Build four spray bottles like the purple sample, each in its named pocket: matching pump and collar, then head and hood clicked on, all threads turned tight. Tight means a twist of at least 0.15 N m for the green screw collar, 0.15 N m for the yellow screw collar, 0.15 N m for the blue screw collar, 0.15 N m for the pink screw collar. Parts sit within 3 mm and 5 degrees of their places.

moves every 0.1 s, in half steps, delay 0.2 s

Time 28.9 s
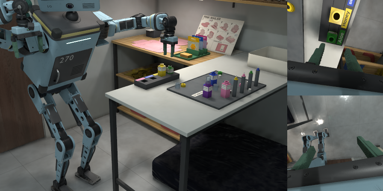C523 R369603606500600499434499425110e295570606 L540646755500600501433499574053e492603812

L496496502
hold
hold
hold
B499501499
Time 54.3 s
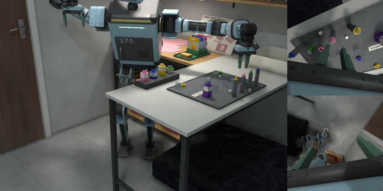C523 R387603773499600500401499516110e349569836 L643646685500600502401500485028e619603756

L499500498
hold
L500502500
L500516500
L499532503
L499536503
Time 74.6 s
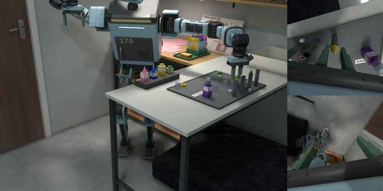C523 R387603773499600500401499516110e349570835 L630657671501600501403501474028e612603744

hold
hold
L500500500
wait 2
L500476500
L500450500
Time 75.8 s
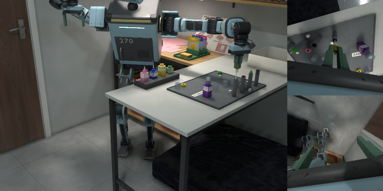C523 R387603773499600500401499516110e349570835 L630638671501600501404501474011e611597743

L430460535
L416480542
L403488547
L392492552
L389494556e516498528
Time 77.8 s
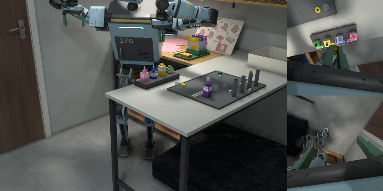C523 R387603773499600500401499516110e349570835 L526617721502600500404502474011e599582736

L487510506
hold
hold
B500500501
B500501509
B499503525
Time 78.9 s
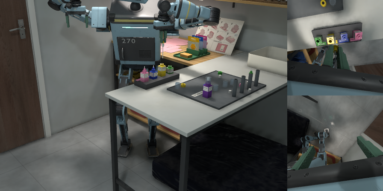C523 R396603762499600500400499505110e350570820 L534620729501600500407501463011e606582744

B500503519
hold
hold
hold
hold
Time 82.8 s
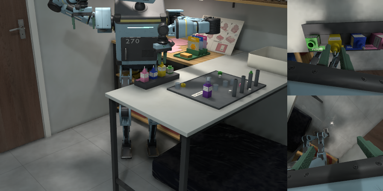C523 R406603752499600499400499493110e354570804 L531656739501600500411500454025e607597746

L562450480
L588466471
L605484465e573504578
L612496464e564510578
L612498464e552516572
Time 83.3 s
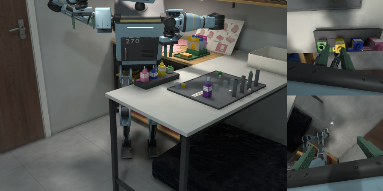C523 R406603752499600499400499493110e354570804 L543644735500600500411500454028e617593755

L612500464e544514570
L612500464
L609500463
L609500463
L612500464
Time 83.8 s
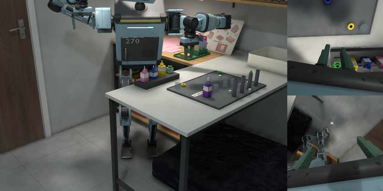C523 R406603752499600499400499493110e354570804 L573644726500600501411500454028e631596775

L612498464
L612498464
L611500462e504498509
L609500463e502494499
L609498463e496496493
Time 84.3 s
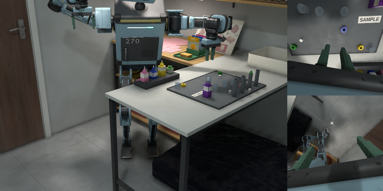C523 R406603752499600499400499493110e354570804 L604643716500600501411501454028e635599784

L609500463e493500481
L608500461e490496471
L610500460
L606500462
L593508467
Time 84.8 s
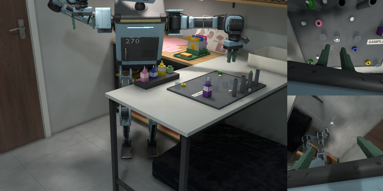C523 R406603752499600499400499493110e354570804 L634644706500600502411500454028e634598781

L580512469
L555518477
L530524485
L513520491
hold
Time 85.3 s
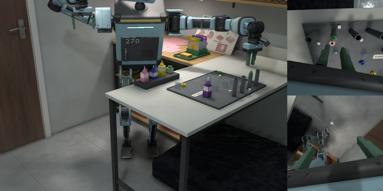C523 R406603752499600499400499493110e354570804 L658646699499600502411500454028e627598768

hold
hold
hold
hold
L499500498
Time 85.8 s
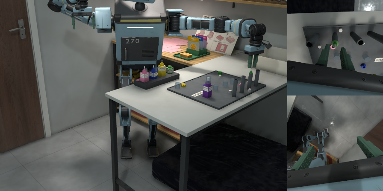C523 R406603752499600499400499493110e354570804 L660649698500600501411501454028e626599766

hold
L499500498
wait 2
L501516502502500499500
L501532502
L501536502
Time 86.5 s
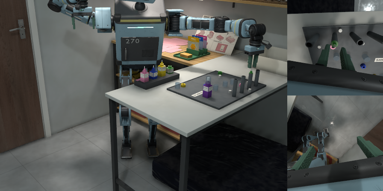C523 R406603752499600499400499493110e354570804 L660649697500600501411501454028e626599766

L501530502
L500518500
L500510500
hold
hold
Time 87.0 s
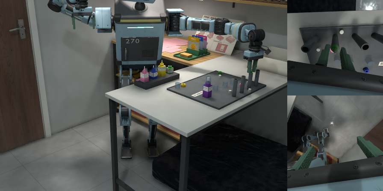C523 R406603752499600499400499493110e354570804 L660656698501600502411501454028e626602766

L500500500500500500480
hold
hold
hold
hold
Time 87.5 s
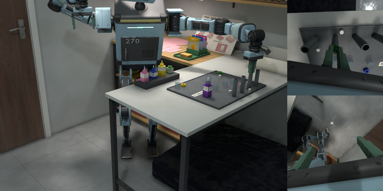C523 R406603752499600499400499493110e354570804 L660657698501600502411501454011e626602766

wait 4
L501500502
hold
hold
hold
L500476500
L500448500
L500418500
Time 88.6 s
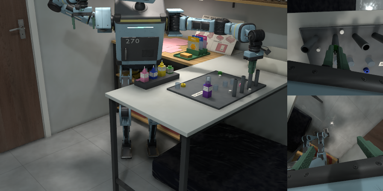C523 R406603752499600499400499493110e354570804 L660656698501600502411502454011e626602766

L494402501
L463414503
L432436507
L407458511e522488543
L386474513e520494539
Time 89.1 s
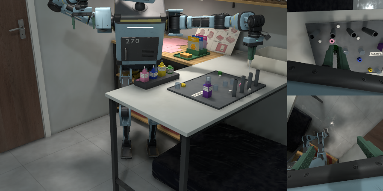C523 R406603752499600499400499493110e354570804 L655635698501600502411502454011e626594767

L375486514e513498527
L373492515
L372492513
L373492515
L370492514
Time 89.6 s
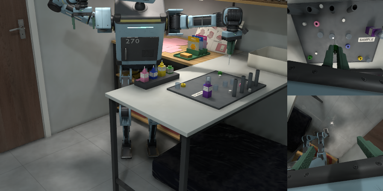C523 R406603752499600499400499493110e354570804 L623629702502600501411502454011e630593775

L372492513e485490474
L372492513e481486471
L372492513e475484463
L371492516501500502500e467480456
L373490515
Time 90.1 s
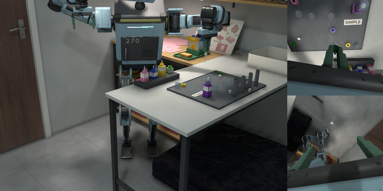C523 R406603752499600500400499493110e354569804 L589626705502600501411502454011e627590769

L375492514
L375490514
L383496512
L395502510
L421510508
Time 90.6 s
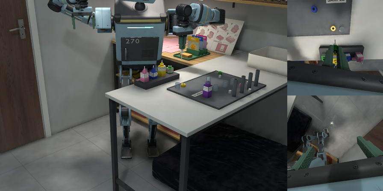C523 R406603752499600499400499493110e354570804 L555624709502600501411502454011e615585755

L450518507e474498479
L475516504e487496491
L491506500
hold
hold
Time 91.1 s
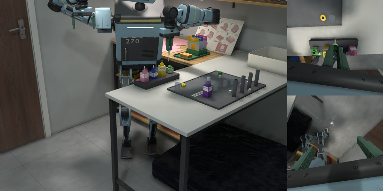C523 R406603752499600500400499493110e354570804 L539627711501600501411502454011e605583747

hold
B500500507
B500500521
B500500539
B500500553
B500500559
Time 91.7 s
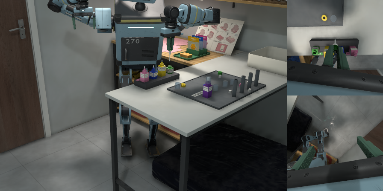C523 R408603749499600499400499490110e355570800 L542627712501600501412501452011e607583750

B500500557
B500500548
B500500534
B500500516
hold
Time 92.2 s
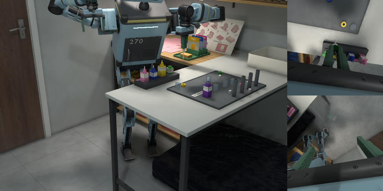C523 R425603734499600499404499471110e363570773 L564627724501600501424501435011e620583774

hold
hold
hold
hold
L488494513
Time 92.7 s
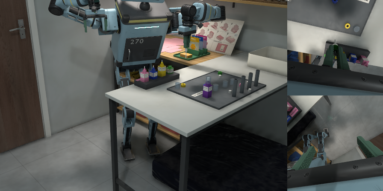C523 R428603732499600499405499468110e364570769 L566627726501600501426501433011e621583778

L474492529
L459508548
L448530562
L441546570
L441552570
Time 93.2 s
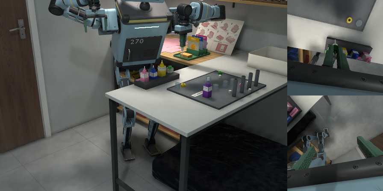C523 R428603732499600499405499468110e364570769 L560628734501600501426501433011e621582778

L446554563
L453554553e485512479
L468546534e489512483
L485536519e493510490
L495520507e498506496
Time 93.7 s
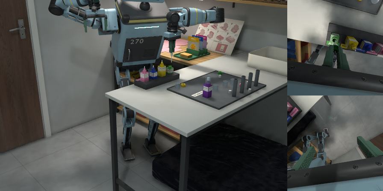C523 R428603732499600499405499468110e364570769 L546641751501600500426501433011e618586774

Le499504498
hold
hold
L502518499
L502536499
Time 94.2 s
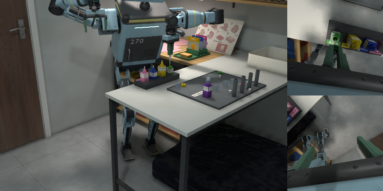C523 R428603732499600499405499468110e364570769 L544645752501600501426501433011e618587773

L502550499
L500556500
L500550500
L500542500
L500534500
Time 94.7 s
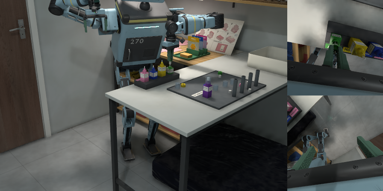C523 R428603732499600499405499468110e364570769 L545656752501600501426501433011e618594772

L500526500
L500516500
L500510500500500500514
hold
hold
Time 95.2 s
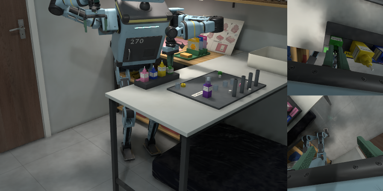C523 R428603732499600499405499468110e364570769 L545663752501600501426501433013e618599771

hold
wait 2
L500476500e498478501
L502452495500504500500
L513450469500524500500
L526466436500546500500
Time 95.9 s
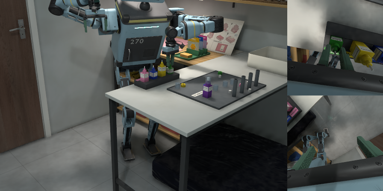C523 R428603732499600499405499468110e364570769 L545662752501600501426501433025e618597771

L536498412500562500500
L540524402500572500518e496520493
L543540398500574500500e488522486
L542546396500574500500
L539550404498570501500
